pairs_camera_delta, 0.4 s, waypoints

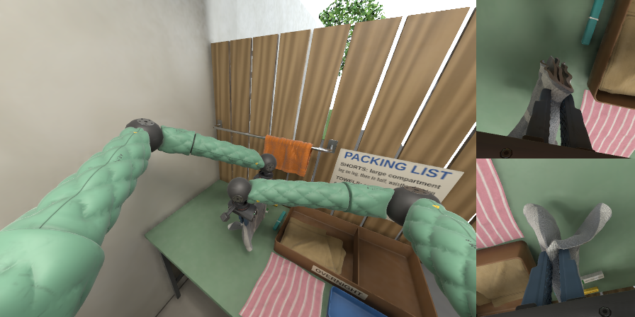R 28 275 692, 11 79 61, -83 -26 50, 10. L 132 205 828, 0 89 46, 83 26 -49, 12. Base. Camera 819, 0 -89 -46

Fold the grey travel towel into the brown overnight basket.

R: position x=+10 y=-6 z=-8 rotation rx=-0.2 ry=+0.1 rz=+0.0 grip=-4 | L: position x=+10 y=-5 z=-8 rotation rx=+0.0 ry=+0.0 rz=-0.1 grip=-5 | base forward=+0 left=+0 turn_left=+0.0
